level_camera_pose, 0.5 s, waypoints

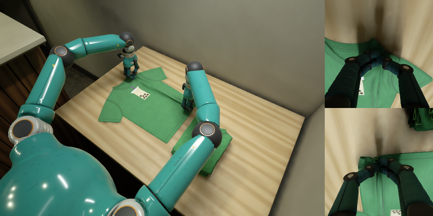R 119 761 616, 0 100 0, -59 0 -81, 0, tips 0 -6 142, 12 7 145, -12 7 144. L -182 762 845, 0 100 1, 60 0 80, 0, tips 0 3 141, 12 -4 143, -12 -4 143. Base. Camera 1578, -1 78 62, 100 2 0
R530690404500600500441500419000t500500500i500500500m500500500 L454690461500600501560500580000t500500500i500500500m500500500 B500500500

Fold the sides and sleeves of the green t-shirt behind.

R530689404500600500441501419000t500520488i500482491m500483491 L454689461t500481489i500516492m500514493
